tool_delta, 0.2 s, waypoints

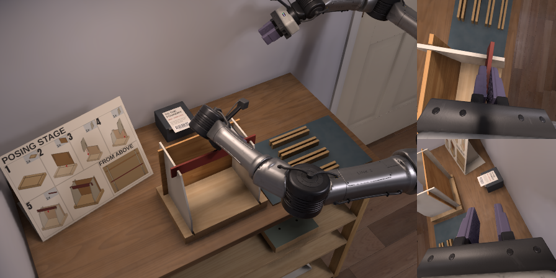R 183 912 1319, -80 57 -19, -23 0 97, 28. L 83 1034 950, 54 79 29, 47 0 -88, 5. Base. Camera 1293, 0 73 68, 100 1 0

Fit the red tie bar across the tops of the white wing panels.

R500500500 L496500506500500500495 B500500500
